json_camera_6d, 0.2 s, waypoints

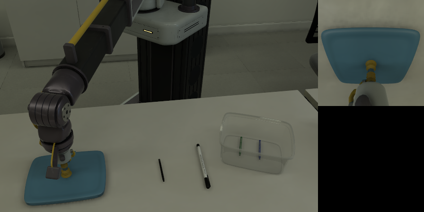R -222 163 748, -1 80 59, -92 22 -31, 0. Camera 590, 1 -80 -60
{"arm": {"position": [-0.222, 0.163, 0.748], "rotation": [0.383, 0.551, -0.742, -0.924, 0.223, -0.311], "gripper": 0.000}}

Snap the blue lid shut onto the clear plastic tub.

{"arm": {"position": [-0.219, 0.137, 0.729], "rotation": [0.381, 0.557, -0.738, -0.925, 0.225, -0.307], "gripper": 0.000}}
